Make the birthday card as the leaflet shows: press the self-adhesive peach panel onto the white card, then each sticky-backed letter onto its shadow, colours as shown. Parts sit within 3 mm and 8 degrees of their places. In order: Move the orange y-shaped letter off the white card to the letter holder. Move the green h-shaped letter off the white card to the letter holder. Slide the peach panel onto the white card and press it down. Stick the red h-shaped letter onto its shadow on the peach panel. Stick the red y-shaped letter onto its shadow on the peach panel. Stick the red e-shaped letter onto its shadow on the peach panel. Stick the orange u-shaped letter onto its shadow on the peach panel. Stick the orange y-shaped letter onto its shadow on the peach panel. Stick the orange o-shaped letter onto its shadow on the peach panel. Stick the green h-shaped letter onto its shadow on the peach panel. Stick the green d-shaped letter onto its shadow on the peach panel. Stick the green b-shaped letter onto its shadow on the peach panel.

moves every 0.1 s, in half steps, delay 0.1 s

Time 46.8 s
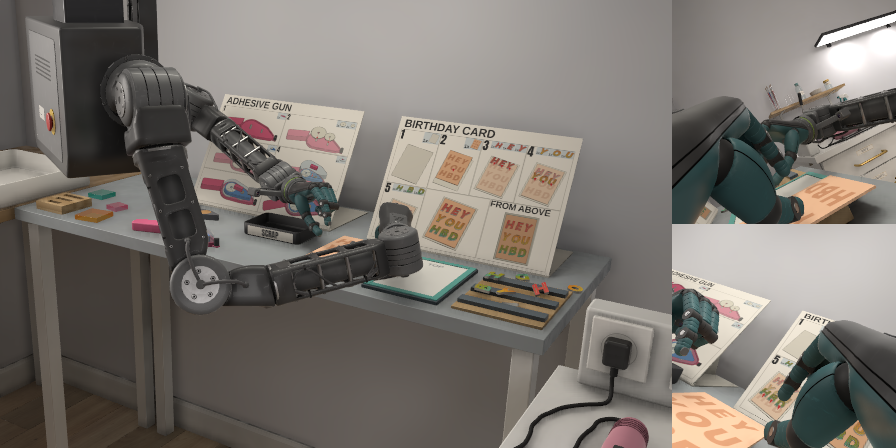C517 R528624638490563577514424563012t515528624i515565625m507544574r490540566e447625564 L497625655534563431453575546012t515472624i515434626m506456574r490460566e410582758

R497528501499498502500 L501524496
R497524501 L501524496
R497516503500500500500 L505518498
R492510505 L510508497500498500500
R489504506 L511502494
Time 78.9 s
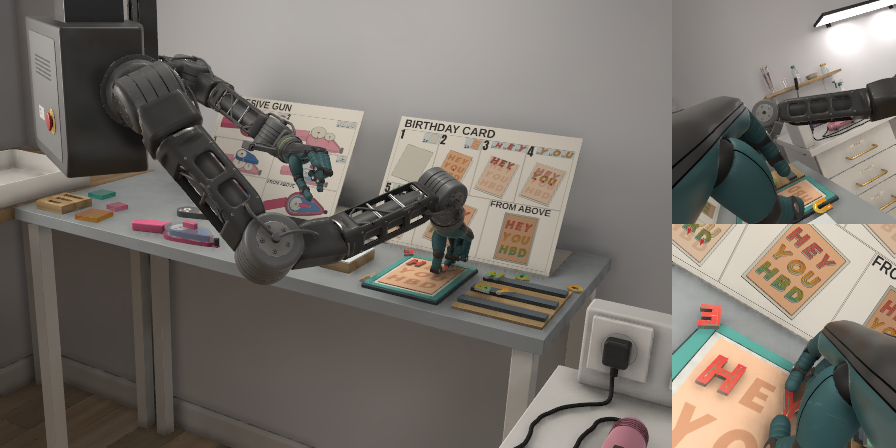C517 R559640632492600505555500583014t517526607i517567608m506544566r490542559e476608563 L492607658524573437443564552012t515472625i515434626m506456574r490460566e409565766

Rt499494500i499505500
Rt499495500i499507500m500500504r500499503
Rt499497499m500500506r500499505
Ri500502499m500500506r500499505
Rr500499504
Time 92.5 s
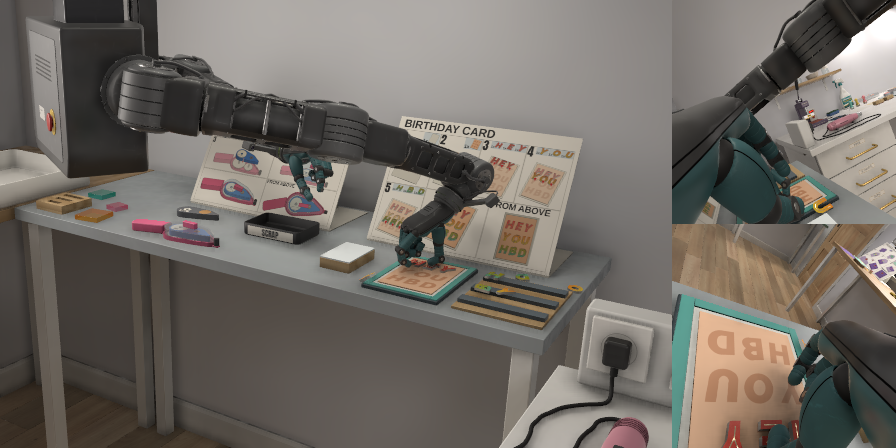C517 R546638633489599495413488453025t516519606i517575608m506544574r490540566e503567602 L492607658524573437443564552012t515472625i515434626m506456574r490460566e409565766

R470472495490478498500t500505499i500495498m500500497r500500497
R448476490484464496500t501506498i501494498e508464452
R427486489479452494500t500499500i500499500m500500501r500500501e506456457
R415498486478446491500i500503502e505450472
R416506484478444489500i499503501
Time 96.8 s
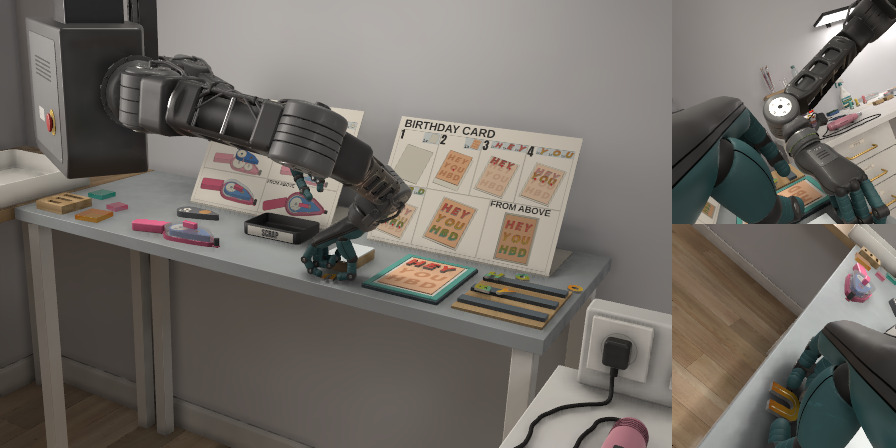C517 R502643625499600500407500538018t517524606i517570607m506544574r490540566e491558546 L492607658524573437443564552012t515472625i515434626m506456574r490460566e409565766

R500502500t500502500i500495500
Ri500495500
Rt500497500i500500501
Rt500500499i500499499m500500499r500500499
Rt500504498i500497498m500500497r500500497
Ri501495498m500500497
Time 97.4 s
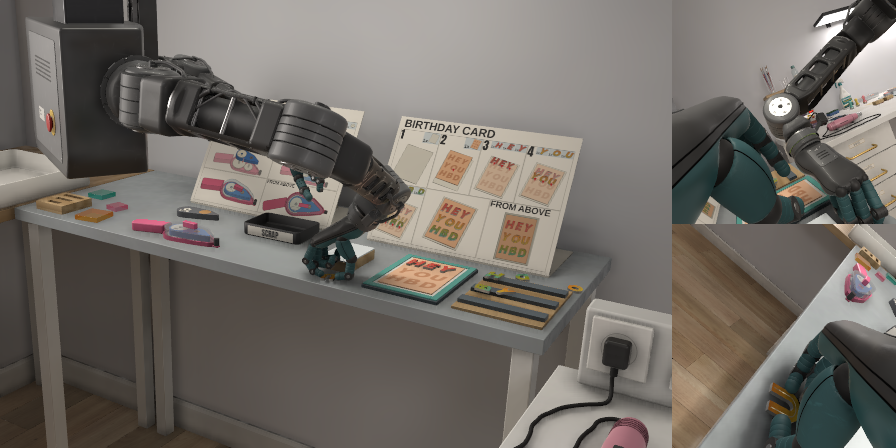C517 R502643625500600500407500538012t517526606i518564607m506544574r490540566e491558546 L491607658524573437443564552012t515472625i515434626m506456574r490460566e409565766

Rm500500497r500500497
Rt500505499i501493498m500500497r500500497
Rm500500497
Rm500500497r500500497
Rm500500497
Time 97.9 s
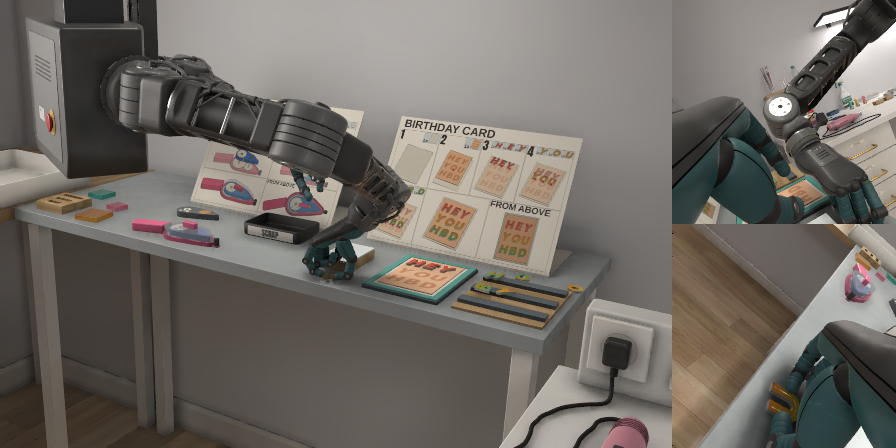C517 R502643625500600500407500538010t517529606i518564607m506544568r490540561e491558546 L492607658524573437443564552012t515472625i515434626m506456574r490460566e409565766

Rm500500497r500501497
R500496500
R502490501500502500500m500501498
R506478500500510500500m500501498r500501499
R513472499500524500500
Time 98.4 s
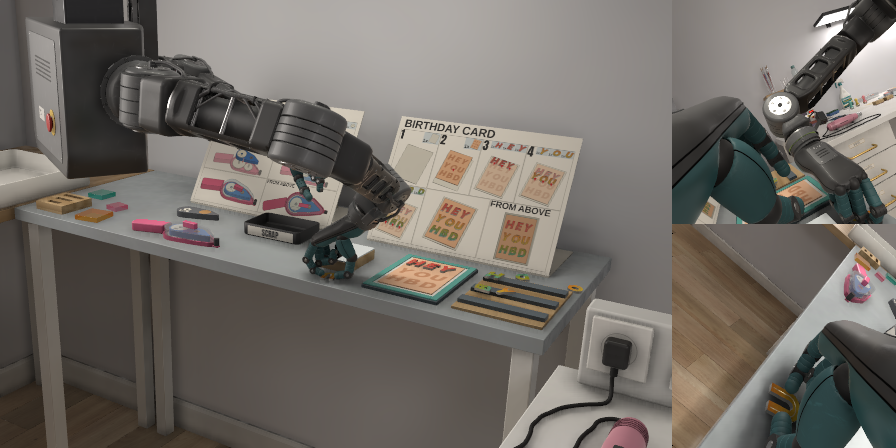C517 R502642625500600500408500538011t517529607i518564608m506544564r490541557e491558546 L491607658524573437443564552012t515472625i515434626m506456574r490460566e409565766

R522474498500542500500
R529478496502556501500r500501499e474488466
R536484497502562501500
R537490497500566500500
R537492497500568500500
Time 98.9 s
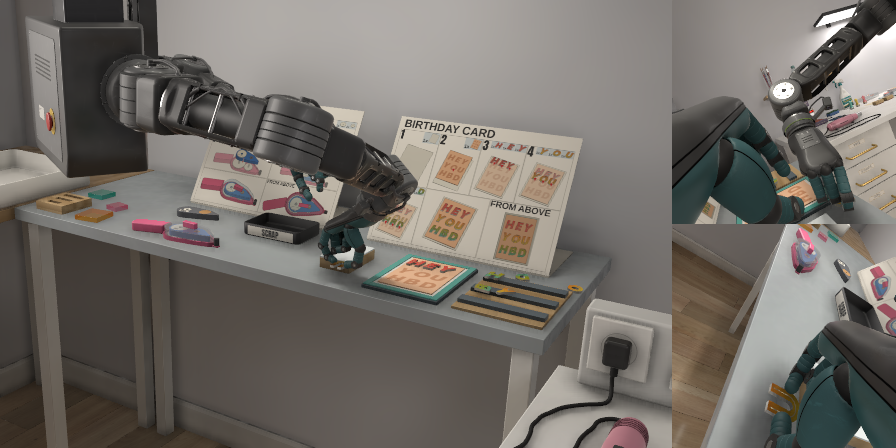C517 R508636624499600500430499571011t517529607i518564608m506545563r490543556e486555538 L491607658524573437443564552012t515472625i515434626m506456574r490460566e409565766

R536492497501568498500
R536492497501568498500
R536494497500566500500
R536494497502566501500
R536496497502568501500
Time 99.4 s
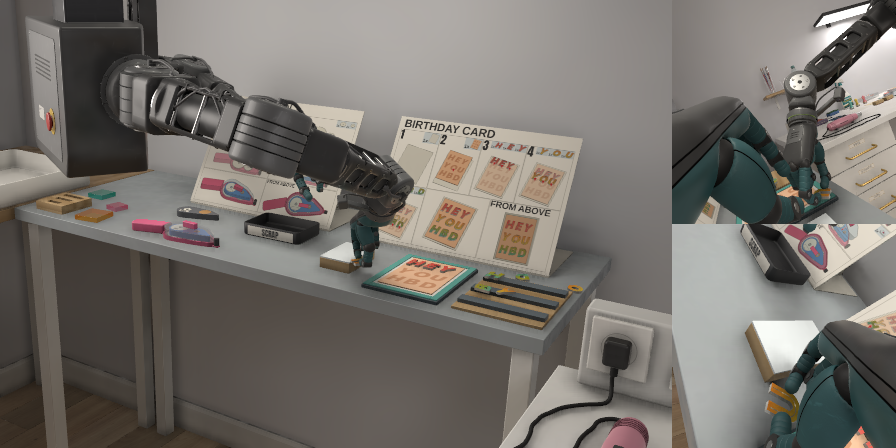C517 R518634623499600499486500599011t517529607i518564608m506545563r490543556e478555531 L491607658524573437443564552012t515472625i515434626m506456574r490460566e409565766

R536496497500568500500
R536496497500568500500
R536496497501568498500
R533500498501566498500
R533500498500566500500
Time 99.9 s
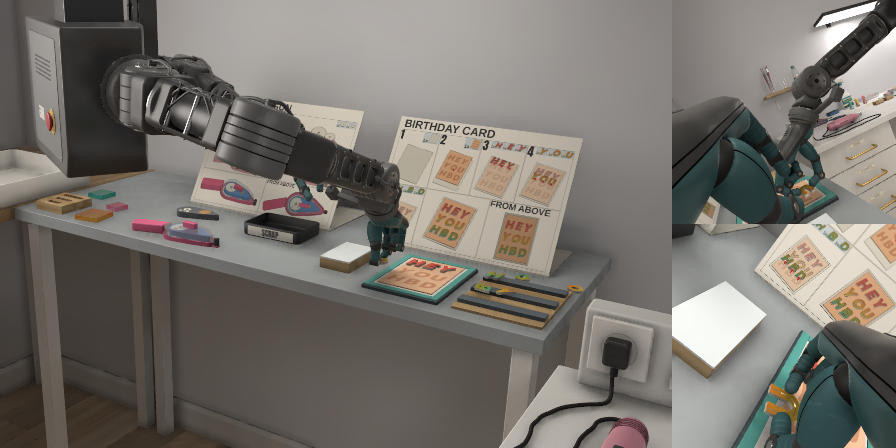C517 R528633622499600500548501588011t517528607i518564608m506545563r490543556e474555528 L492607658524573437443564552012t515472625i515434626m506456574r490460566e409565766

R537500497500568500500
R537500497501568498500e528498522
R535502499501568498500
R537500497500568500500
R536504497500570500500
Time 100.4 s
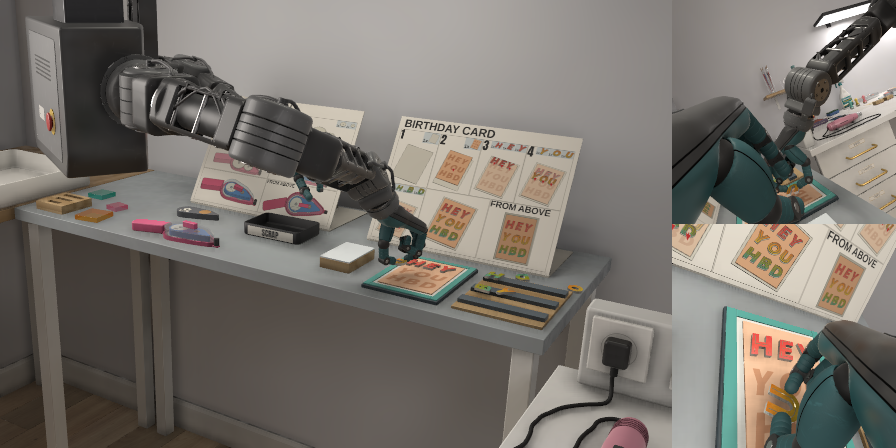C517 R538633621500600500590499543011t517528607i518564608m506545563r490543556e479555532 L491607658524573437443564552012t515472625i515434626m506456574r490460566e409565766

R535504499500570500500
R535506499498568499500
R535508499498568499500e546500559
R535508499500568500500
R535506499500566500500
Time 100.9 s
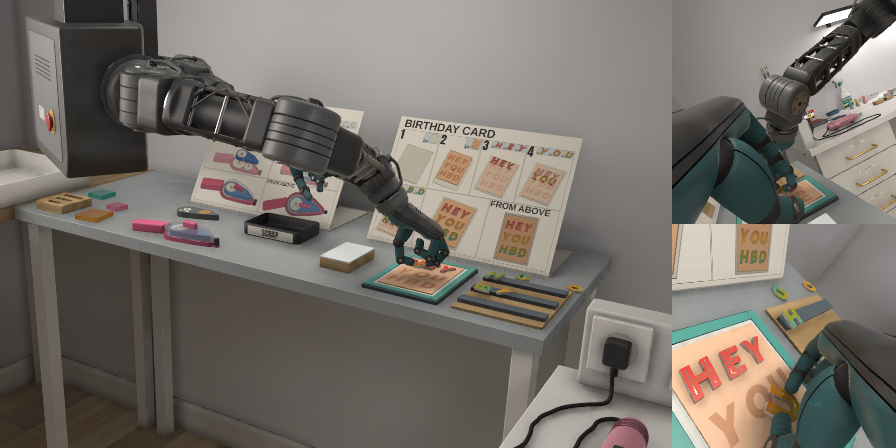C517 R547635621500600500598500481011t517528607i518564608m506545563r490543556e490556545 L491607658524573437443564552012t515472625i515434626m506456574r490460566e409565766

R530510499500562500500
R524512499498548499500
R517512500498534499500
R509508499500518500500
R502504501500506500500
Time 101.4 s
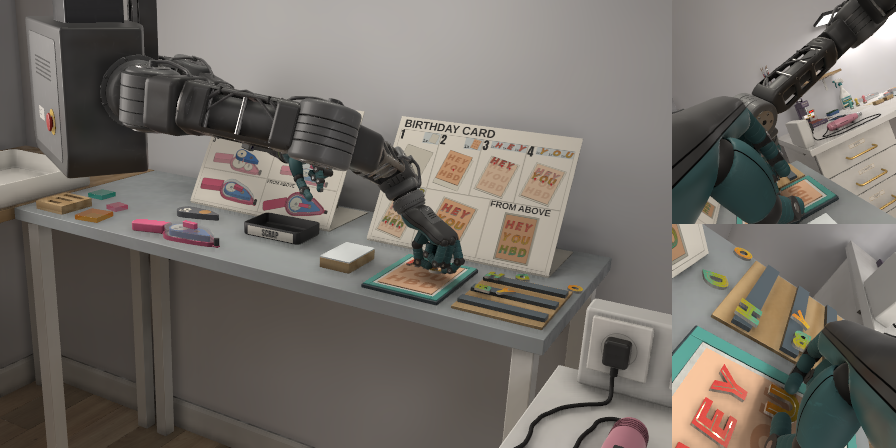C517 R554637621501600500577500436011t517528607i518564608m506545563r490543556e498559558 L492607658524573437443564552012t515472625i515434626m506456574r490460566e409565766

hold
R500500500
hold
R501500498
R501504498502498501500
R501508498
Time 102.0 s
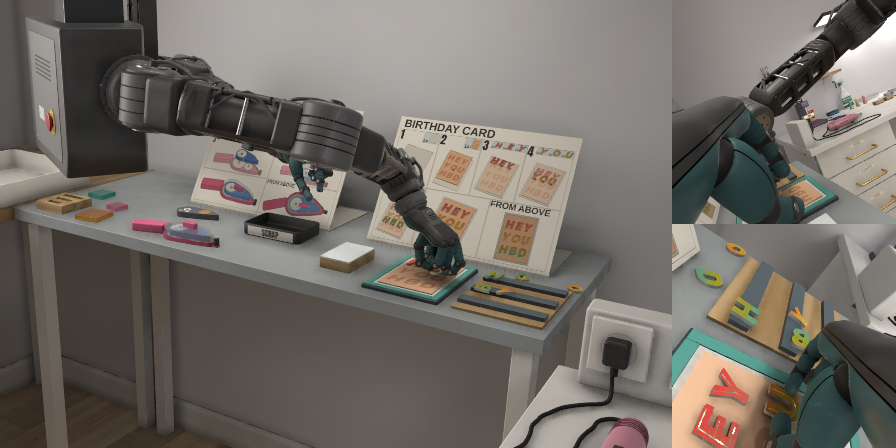C517 R555637621501600500575500434011t517528607i518564608m506545563r490543556e498559559 L492607658524573437443564552012t515472625i515434626m506456574r490460566e409565766

R501508498
R500506500
R499506502
hold
hold
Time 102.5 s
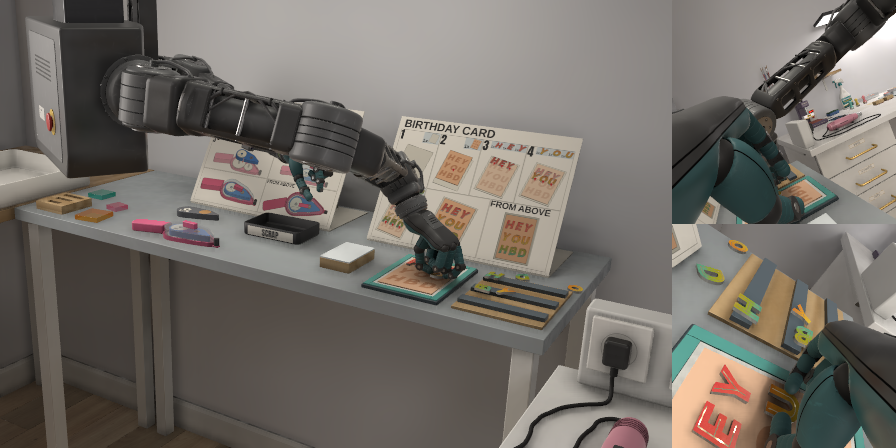C517 R555639620500600501576500435011t517528607i518564608m506545563r490543556e498560559 L492607658524573437443564552012t515472625i515434626m506456574r490460566e409565766

R498500499
hold
hold
Rt500504498i501495498
R500498500t500502499i500498499
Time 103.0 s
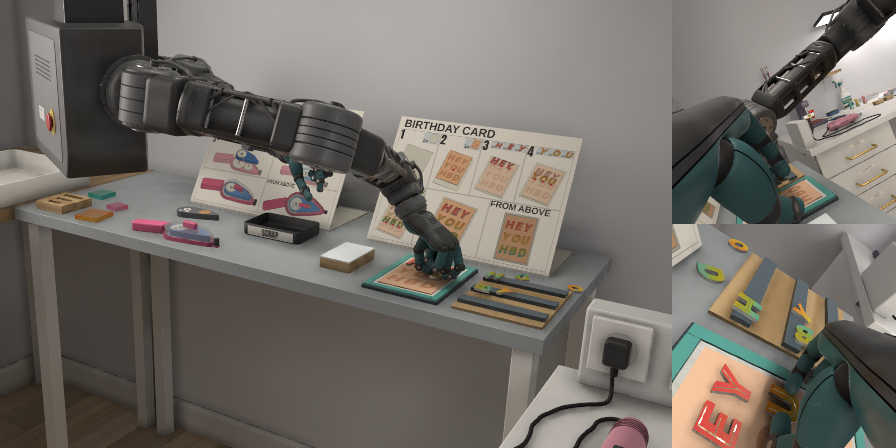C517 R555639620500600501576500435011t517528607i518564608m506545563r490543556e498560559 L491607658524573437443564552012t515472625i515434626m506456574r490460566e409565766

Rt500499500i500501500
Rt500497500i500503500
Rt499494501i499505500
R502498501t499494501i499507500m500499505r500498504
R502490501t499496500m500500506r500499505
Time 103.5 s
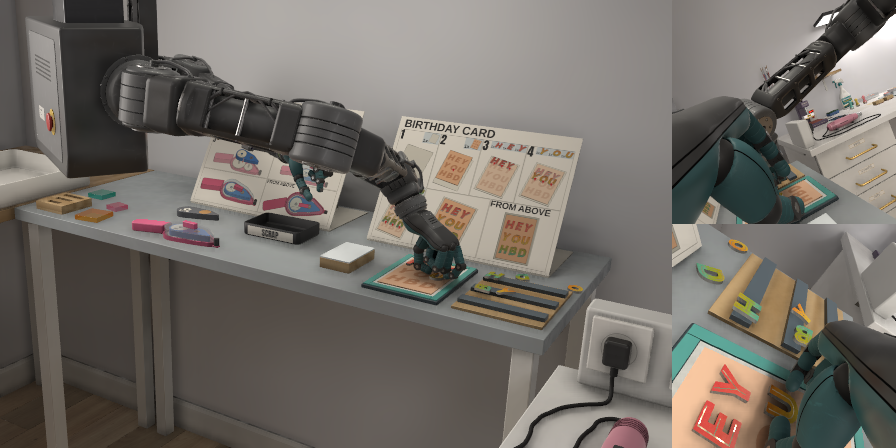C517 R555639620500600501576500435017t517524607i517568608m506545563r490543556e498560559 L491607658524573437443564552012t515472625i515434626m506456574r490460566e409565766

R503486499499500497500t500499499m500500506r500499505
R509490493494500493500m500500506r500499506e503488503
R517496485487500489500m500499505r500499505e505496510
R518500488488500487500e505500510
R514508492491500490500
